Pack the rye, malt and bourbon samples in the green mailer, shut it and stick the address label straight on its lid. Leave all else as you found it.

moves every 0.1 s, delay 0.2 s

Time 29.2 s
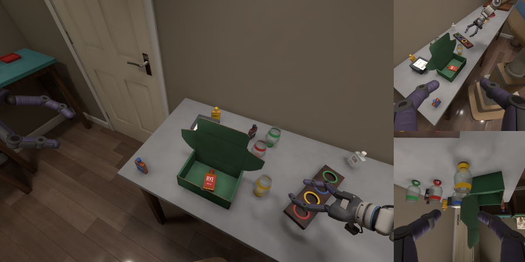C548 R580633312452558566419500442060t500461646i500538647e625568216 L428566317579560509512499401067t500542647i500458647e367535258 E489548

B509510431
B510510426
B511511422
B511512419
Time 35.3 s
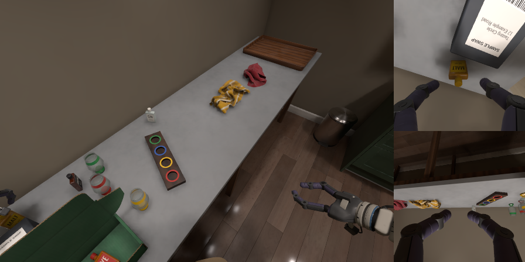C548 R580633312452558566419500442026t500478646i500521647e625568216 L344647300469595505481500402067t500542647i500458647e365552251 E489548

L487530503501502500500
L485535503500503500500
L487532503
L490526502
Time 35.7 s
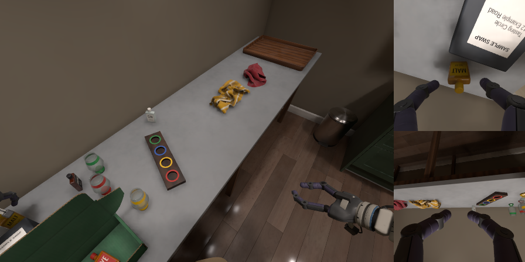C548 R580633312452558566419500442026t500478646i500521647e625568216 L339658302470595506479500402067t500542647i500458647e369558255 E489548

L493520500
L497511499
hold
L500499499
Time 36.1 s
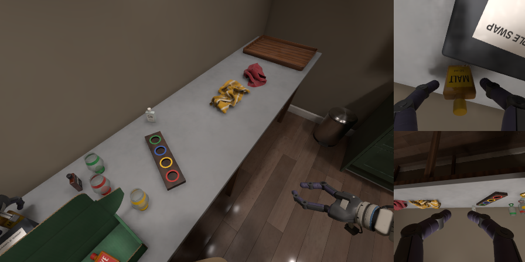C548 R580633312452558566419500442026t500478646i500521647e625568216 L336667302470595506479500402067t500542647i500458647e375564259 E489548

hold
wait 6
Lt500495500i500505500
hold
Lt500495500i500505500
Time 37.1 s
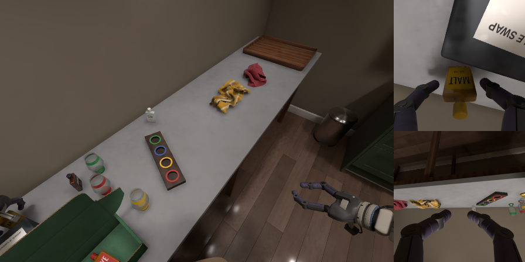C548 R580633312452558566419500442026t500478646i500521647e625568216 L336667302470595507479500402066t500541647i500459647e376565260 E489548

Lt500495500i500505500
Lt500495500i500505500
L500499498t500494500i500505500
Lt500494500i500505500
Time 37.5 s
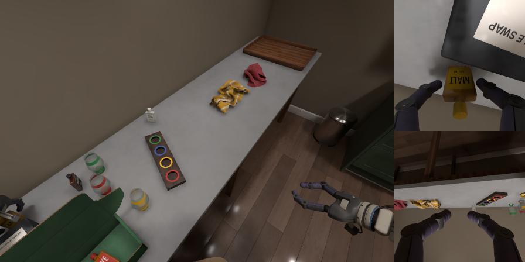C548 R580633312452558566419500442026t500478646i500521647e625568216 L336667302470595507479500402053t500535647i500465647e376565260 E489548

Lt500494500i500505500
Lt500497499i500504499
Lt500493498i500511498
Lt500489496i500518495
Lt500487497i500520495
L500493499t500487497i500520495
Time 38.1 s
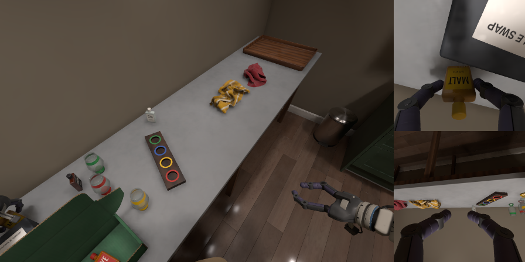C548 R580633312452558566419500442026t500478646i500521647e625568216 L336667302470595507479500402046t500531646i500468647e375565259 E489548

L500485499
L503476501501502500500
L508469504501505500500
L516466510501510501500
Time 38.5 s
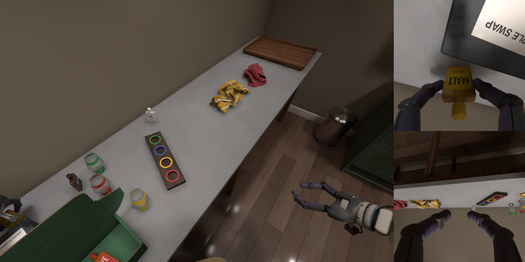C548 R580633312452558566419500442026t500478646i500521647e625568216 L336663302470595507478500402044t500530646i500469647e372561257 E489548

L527467518502518502500
L536469523504524503500
L540470523505527503500e491482492
L542470522506527503500
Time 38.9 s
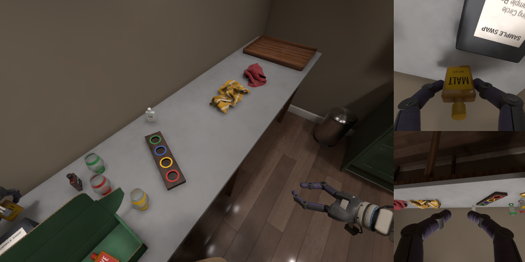C548 R580633312452558566419500442026t500478646i500521647e625568216 L344650308470594515459502409044t500530646i500469647e366553252 E489548

L542471521507527503500
L542472521507527503500
L543473522507528504500
L543474521507527505500
